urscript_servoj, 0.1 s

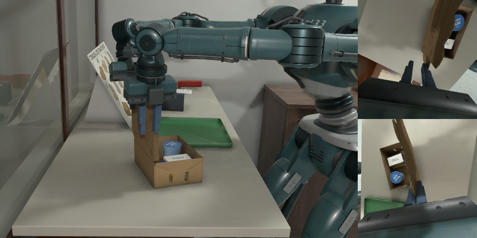R joints 90 20 -89 57 -73 80 126, 592 -77 174, -3 35 -94, 100 0 -4, 1. L joints 94 17 -96 51 -77 86 124, 607 121 174, -2 -14 -99, -100 -1 3, 22. Torso joints 371. Base. Camera 861 971 471, -34 -89 -29, -94 35 4
servoj([1.5661, 0.3473, -1.5476, 1.0013, -1.2791, 1.3988, 2.2066]) # right
rq_move(253) # right
servoj([1.6379, 0.2964, -1.6697, 0.8918, -1.3441, 1.4924, 2.1706]) # left
rq_move(205) # left
set_torso([0.371])
set_base([0.000, 0.000, 0.0000])

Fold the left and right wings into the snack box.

servoj([1.5664, 0.3484, -1.5478, 1.0020, -1.2799, 1.3968, 2.2090]) # right
rq_move(254) # right
servoj([1.6457, 0.3478, -1.6718, 1.0126, -1.3468, 1.4798, 2.2378]) # left
rq_move(204) # left
set_base([0.000, 0.000, 0.0001])
